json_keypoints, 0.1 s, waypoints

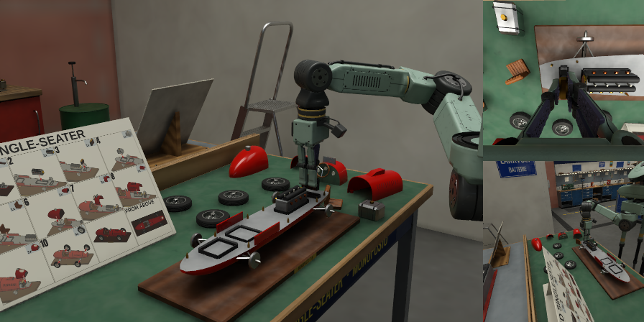R 613 -14 118, 0 -1 -100, 0 100 -1, 11. Base. Camera 45 1001 508, 58 -76 -29, -80 -60 -1
{"arm": {"points": [612.3, -12.4, 238.0, 612.6, -29.6, 118.2, 612.7, 1.7, 117.8]}, "base": [0.0, 0.0, 0.000]}

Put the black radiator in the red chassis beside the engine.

{"arm": {"points": [613.1, -12.8, 228.0, 612.7, -24.1, 108.1, 612.7, -3.8, 107.9]}, "base": [-0.3, -0.3, 0.001]}
